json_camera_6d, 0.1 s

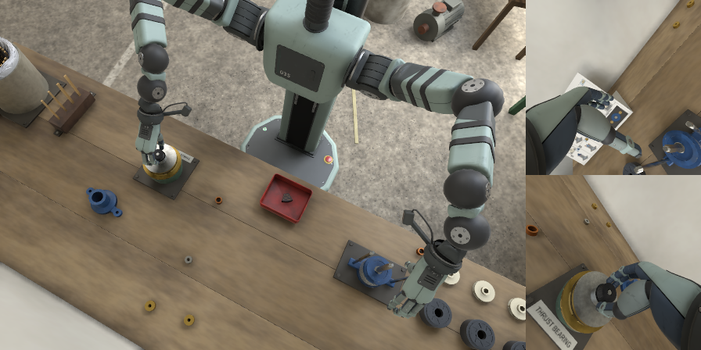R -298 -59 968, -2 38 92, -34 87 -37, 34, tips 12 16 105, 21 62 105, 6 63 106, -8 35 48. L 292 235 723, -2 38 92, 47 -81 34, 81, tips 13 10 103, 18 -89 104, 3 -89 105, -11 -90 102. Base. Camera 994, 3 -38 -92
{"right": {"position": [-0.298, -0.059, 0.968], "rotation": [0.942, 0.319, -0.108, -0.336, 0.867, -0.368], "gripper": 0.034, "thumb": [0.012, 0.016, 0.105], "index": [0.021, 0.062, 0.105], "middle": [0.006, 0.063, 0.106], "ring": [-0.008, 0.035, 0.048]}, "left": {"position": [0.292, 0.235, 0.723], "rotation": [-0.882, -0.443, 0.164, 0.472, -0.812, 0.343], "gripper": 0.081, "thumb": [0.013, 0.010, 0.103], "index": [0.018, -0.089, 0.104], "middle": [0.003, -0.089, 0.105], "ring": [-0.011, -0.090, 0.102]}, "base": [0.000, 0.000, 0.000]}

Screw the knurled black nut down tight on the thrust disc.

{"right": {"position": [-0.299, -0.059, 0.968], "rotation": [0.989, -0.123, 0.083, 0.146, 0.915, -0.376], "gripper": 0.000, "thumb": [0.016, 0.046, 0.095], "index": [0.019, 0.045, 0.101], "middle": [0.005, 0.045, 0.100], "ring": [-0.008, 0.034, 0.053]}, "left": {"position": [0.292, 0.236, 0.723], "rotation": [-0.882, -0.443, 0.163, 0.472, -0.812, 0.343], "gripper": 0.081, "thumb": [0.013, 0.010, 0.103], "index": [0.018, -0.089, 0.104], "middle": [0.003, -0.089, 0.105], "ring": [-0.011, -0.090, 0.102]}, "base": [0.000, 0.000, 0.000]}
